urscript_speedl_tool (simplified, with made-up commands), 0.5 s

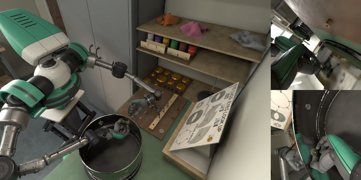R -50 721 502, 47 0 88, 52 81 -28, 10, tips 17 29 106, 17 65 108, 6 43 74, -10 40 66, -21 39 60. L -28 719 539, -48 0 -88, 80 -40 -44, 0, tips 16 -38 124, 16 -53 125, 7 -45 64, -11 -43 56, -22 -42 51. Base. Camera 833, 0 68 73, 100 0 0

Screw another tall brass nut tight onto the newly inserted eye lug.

right: speedl(in_tool([0.000, 0.001, 0.000, 0.00, 0.00, 0.38]), a=5)
right: rq_move(253)
right: set_thumb([0.002, 0.009, 0.002])
right: set_index([0.004, -0.020, 0.001])
right: set_middle([0.000, 0.000, 0.000])
right: set_ring([0.000, 0.000, 0.000])
right: set_little([0.000, 0.000, 0.000])
left: speedl(in_tool([0.000, 0.000, 0.001, 0.00, 0.00, 0.08]), a=5)
left: rq_move(255)
left: set_thumb([0.000, 0.000, 0.000])
left: set_index([0.000, 0.003, 0.000])
left: set_middle([0.000, 0.000, 0.000])
left: set_ring([-0.001, 0.000, 0.003])
left: set_little([0.000, 0.000, 0.000])
set_base([0.000, 0.000, 0.000])
